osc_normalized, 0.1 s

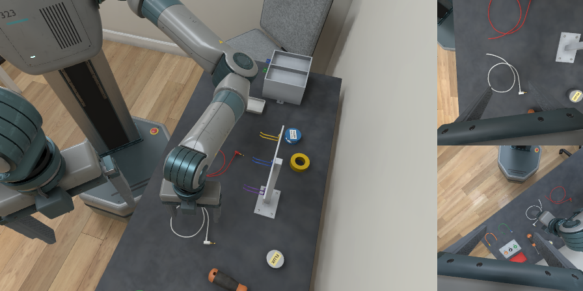R 706 -16 349, 0 0 -100, 0 100 0, 128. L 687 163 74, 1 -2 -100, 52 85 -1, 100. Camera 963 110 846, -48 23 -85, 45 89 -2

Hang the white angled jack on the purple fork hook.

[0.000, 0.000, 0.000, 0.000, 0.000, 0.000, -1.00, 0.005, -0.002, 0.000, 0.012, -0.002, -0.006, -0.56]
